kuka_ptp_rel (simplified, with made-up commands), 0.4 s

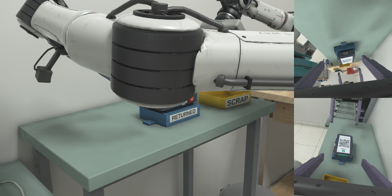R joints 91 51 -72 115 -74 62 -9, 446 -40 113, 19 68 -71, 96 -27 0, 128. L joints 96 51 -86 72 -38 90 -83, 494 187 106, -19 -76 -62, 96 -29 7, 128. Torso joints 221. Base. Camera 97 722 257, 55 -80 -26, -83 -56 -3

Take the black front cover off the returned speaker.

R: PTP_REL {A1 -0.08, A2 0.01, A3 -0.04, A4 0.01, A5 -0.06, A6 -0.06, A7 -0.04}
L: PTP_REL {A1 6.53, A2 -5.02, A3 -7.63, A4 -2.61, A5 0.44, A6 -0.11, A7 3.34}
